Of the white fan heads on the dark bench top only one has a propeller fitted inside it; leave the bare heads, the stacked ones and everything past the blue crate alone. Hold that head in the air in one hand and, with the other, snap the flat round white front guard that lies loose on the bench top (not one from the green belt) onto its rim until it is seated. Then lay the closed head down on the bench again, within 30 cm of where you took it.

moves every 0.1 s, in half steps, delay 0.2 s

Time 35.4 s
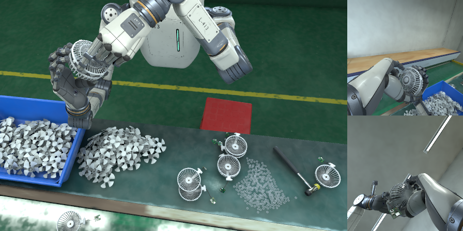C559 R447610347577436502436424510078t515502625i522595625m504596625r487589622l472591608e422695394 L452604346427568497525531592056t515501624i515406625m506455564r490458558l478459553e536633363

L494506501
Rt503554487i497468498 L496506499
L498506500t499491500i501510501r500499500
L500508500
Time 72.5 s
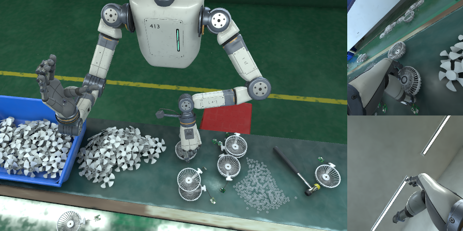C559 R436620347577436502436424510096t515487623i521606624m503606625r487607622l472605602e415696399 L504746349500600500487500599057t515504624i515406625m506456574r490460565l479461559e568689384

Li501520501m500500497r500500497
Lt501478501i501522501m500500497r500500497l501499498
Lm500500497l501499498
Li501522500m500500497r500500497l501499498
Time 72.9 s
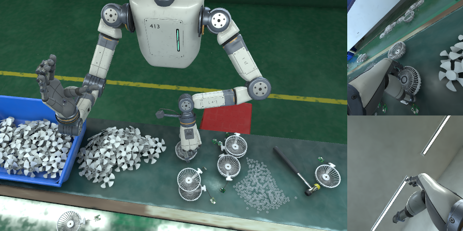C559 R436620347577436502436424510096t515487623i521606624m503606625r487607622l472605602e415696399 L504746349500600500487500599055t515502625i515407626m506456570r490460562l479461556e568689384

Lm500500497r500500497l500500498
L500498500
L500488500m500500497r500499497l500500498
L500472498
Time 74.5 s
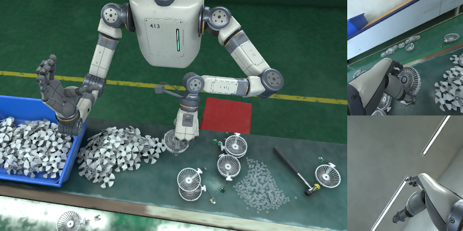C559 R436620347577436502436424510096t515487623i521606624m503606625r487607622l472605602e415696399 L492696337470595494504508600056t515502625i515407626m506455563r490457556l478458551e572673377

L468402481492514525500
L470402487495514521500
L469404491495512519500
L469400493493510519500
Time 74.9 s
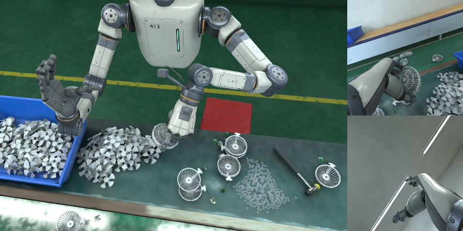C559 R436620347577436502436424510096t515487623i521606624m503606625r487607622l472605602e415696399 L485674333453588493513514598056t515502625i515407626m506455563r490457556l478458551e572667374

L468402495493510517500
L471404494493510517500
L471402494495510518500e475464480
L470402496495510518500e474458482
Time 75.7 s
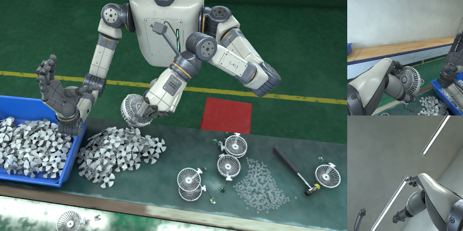C559 R436620347577436502436424510096t515487623i521606624m503606625r487607622l472605602e415696399 L470631332431573495522527594056t515502625i515407626m506455563r490457556l478458551e559652365

L471412532496506512500
L466420535497506510500
L459438534497504508500
L451452531
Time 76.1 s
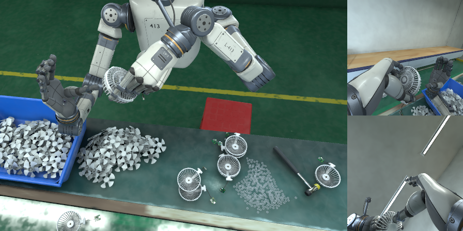C559 R436620347577436502436424510096t515487623i521606624m503606625r487607622l472605602e415696399 L463612339426567497524531592056t515502625i515407626m506455563r490457556l478458551e551642363

L448470525500500502500
L450484521t499478500
L459496514
L469504507
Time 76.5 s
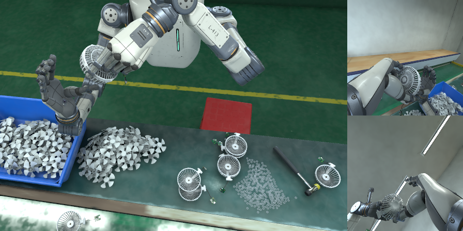C559 R436620347577436502436424510096t515487623i521606624m503606625r487607622l472605602e415696399 L454607344425566497524532592056t515502625i515407626m506455563r490457556l478458551e542634363

L482506501
Lt502478501
hold
hold
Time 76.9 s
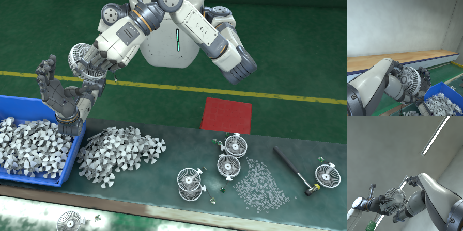C559 R436620347577436502436424510096t515487623i521606624m503606625r487607622l472605602e415696399 L449607345425566497524532592056t514502624i515407626m506455563r490457556l478458551e538634363

hold
R516490498
R533478499498498498500
R536474499499498496500
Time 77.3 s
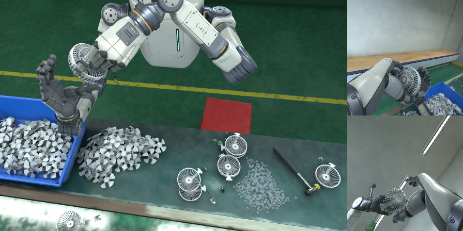C559 R438618346577436502436424510096t515487623i521606624m503606625r487607622l472605602e415696398 L449607345425566497524532592056t514502624i515407626m506455563r490457556l478458551e538634363

R533476499
R524480500
R520484501500498500500
R518486501
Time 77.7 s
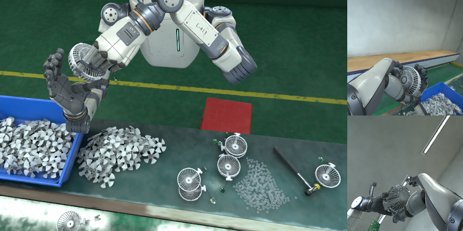C559 R444614346575434503434425510096t515487623i521606624m503606625r487607622l472605602e419695395 L449607345425566497524532592056t514502624i515407626m506455563r490457556l478458551e538634363

R516488500
R510492499
hold
hold
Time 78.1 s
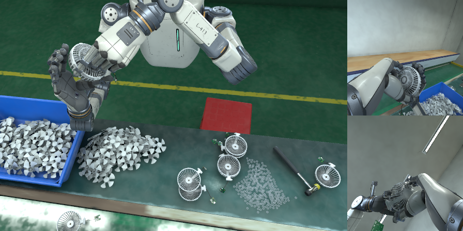C559 R447611346575434503434425509096t515487623i521606624m503606625r487607622l472605602e420695394 L449607345425566497524532592056t514502624i515407626m506455563r490457556l478458551e538634363

Rt500511502i500495501m501494500r500494500l500496502
Rt500518502i500488501m501488500r500488500l500491505
Ri500486501l500492504
Rt500512500m500488500r500490499l500494503
Rt500508501i500495501m500498500r500496500l500496502
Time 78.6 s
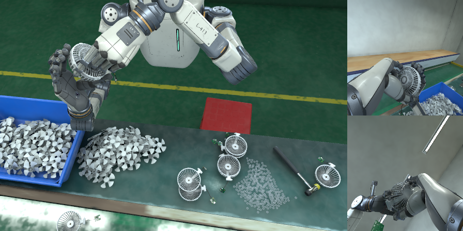C559 R447611346575434503434425509084t515499625i521599625m504598625r487598622l472599605e420695394 L449607345425566497524532592056t514502624i515407626m506455563r490457556l478458551e538634363

Rt501530499i499484502m500494500 Lt503478501
Rt503550491i499473501m500488499
Rt504556487i499468500m500484499
Rt504554486i499465499m500482499r500498500l500499500
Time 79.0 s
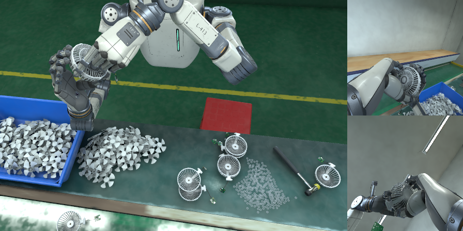C559 R447611346575434503434425509080t515503625i521598625m504597625r487593622l472594608e420695394 L449607345425566497524532592056t514502624i515407626m506455563r490457556l478458551e538634363

Ri499464499m501480499l500498501 L500500502
hold
Rt503553486r500498500
hold
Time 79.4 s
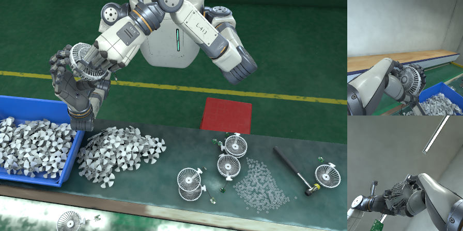C559 R447611346575434503434425509078t516505625i522598625m504598625r487591622l472592608e420695394 L449607345425566497524532592056t515502624i515407626m506455563r490457556l478458551e538634363

Lt501483502i501515501
Rr500493500 Lt500494501i500505501
Lt500501500i500499500
Lt500503500i500497500
Lt500505500i500496500
Lt500509498i500491498m500501505r500502504l500502504
Lt500505499i500492499m500502507l500501503
Li500495499m500501509r500502507l501502506
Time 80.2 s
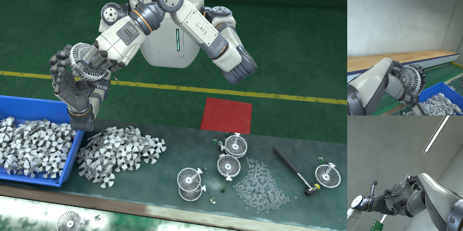C559 R447611346575434503434425509078t516505625i523598625m504597625r487589622l472591608e420695394 L449607345425566497524532592065t515508624i515401625m506456564r490457556l478458551e538634363

Lm500500506r500500504
Lm500499504r500500503l500500503
Lr500500502l500500502
Lr500500502l500500502
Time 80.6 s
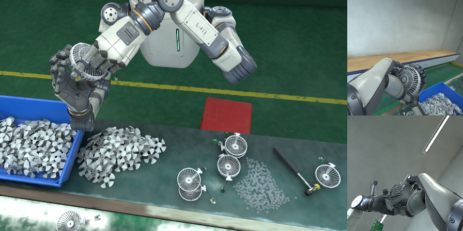C559 R447611346575434503434425509078t516505625i523598625m504597625r487589622l472591608e420695394 L449607345425566497524532592070t515511623i515396624m506456573r490459563l478460557e538634363

Rt502553486i497464499r502495500 Lm500500501r500500502
Lr500500502
Ll501500501
Lr500501501
L504498501
L508494501
L510492501
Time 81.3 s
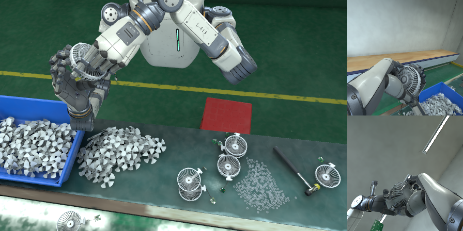C559 R447611346575434503434425509078t516505625i522598625m504597625r487589622l472591608e420695394 L449607345425566497524532592070t515511623i515396624m506456574r490459566l479460559e539634363

L508494499
L504496499
hold
hold
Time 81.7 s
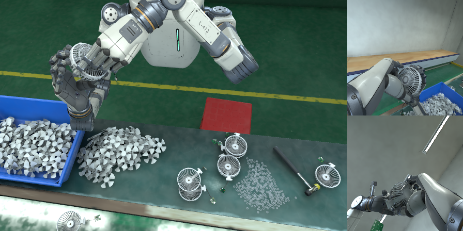C559 R447611346575434503434425509078t516505625i522598625m504597625r487589622l472591608e420695394 L451606345425566497524532592070t515511623i515396624m506456574r490460566l479460559e539633363

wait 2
Lt500496501i500505501
hold
Lt500493501i500506501
Lt500495500i500506500
Lt500496500
Lt500497500i500504500
Rt501553486 Lt500496500i500499500
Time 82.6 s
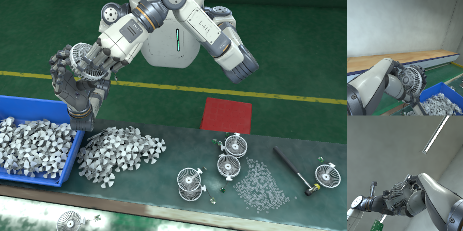C559 R447611346575434503434425509078t516505625i522598625m504597625r487589622l472591608e420695394 L451606345425566497524532592058t515503625i515404625m506456574r490460566l479460559e539633363

Lt500498501i500504501
Lt500494501i500509501m500500498r500500498l500500498
Lt500494501i500511501m500500497r500500497
Li500509501l500500497
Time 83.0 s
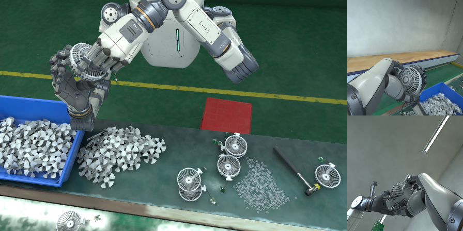C559 R447611346575434503434425509078t515504625i522598625m504597625r487589622l472591608e420695394 L451606345425566497524532592056t515502625i515405625m506456574r490460566l479460559e539633363

Lt500493501m500500497r500500497
Lm500500497r500500497l500500498
Lm500500497l500500498
Lm500500497r500500497l500499498
L502500500
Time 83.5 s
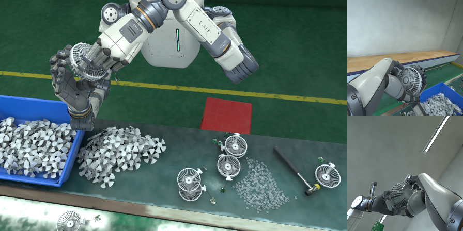C559 R447611346575434503434425509078t515504625i522598625m504597625r487589622l472591608e420695394 L451606345425566497524532592056t515501625i515406625m506456569r490460561l479460555e539633363

L504498501m500500497r500499498l500499498
L506496501
L510492501
L520482501m500499499r499499499l500500499
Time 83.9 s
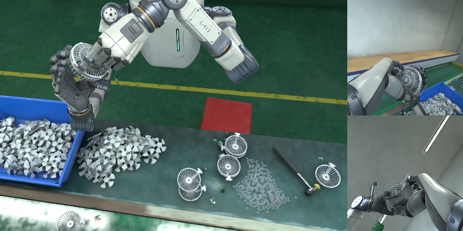C559 R447611346575434503434425509078t514504625i522598625m504597625r487589622l472591608e420695394 L452605346425566497524532592056t515502625i515406626m506456566r490459559l478459553e540633363

L532472501
L540464502
L544462503
L534470501
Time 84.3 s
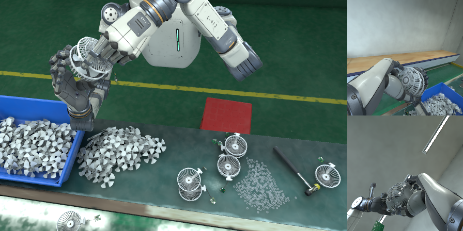C559 R447611346575434503434425509078t514504625i522598625m504597625r487589622l472591608e420695394 L458600346425566497524532592056t515502625i515406626m506455565r490458558l478459552e543631364

L516486500
hold
Rt504553486i497464498r501494500
hold
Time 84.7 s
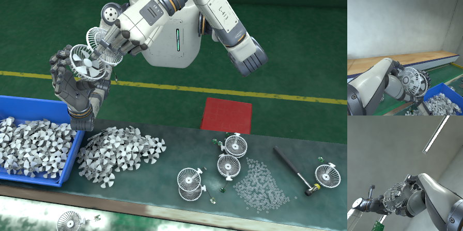C559 R447611346575434503434425509078t514504625i521598625m504597625r487589622l472591608e420695394 L463596346425566497524532592056t515502625i515406626m506455565r490458558l478459552e544629365

hold
Rt504554486r502496500 L480514499500500498500
L464528499499498496500
L456534497499498496500
L460530498
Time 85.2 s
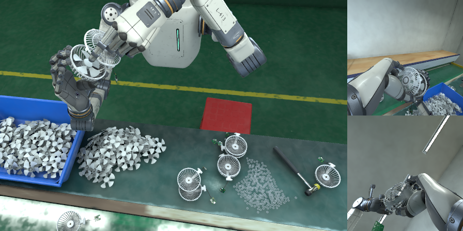C559 R447611346575434503434425509078t514504625i520598625m504597625r488589622l472591608e420695394 L458600346426567496524532592056t515502625i515406626m506455565r490458558l478459552e542629364

L472524498e490504499
L480518499
L488510500
L490508501
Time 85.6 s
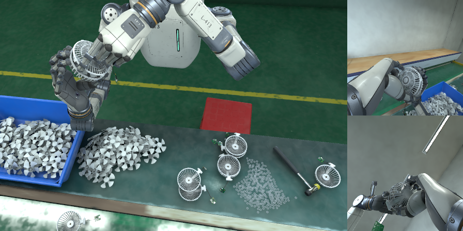C559 R447611346575434503434425509078t514504625i520598625m504597625r488589622l472591608e420695394 L452605345426568496524532592056t515502625i515406626m506455565r490458558l478459552e540631364

L492508499
R500500500 L492506499
L496506499
L498508500500500498500
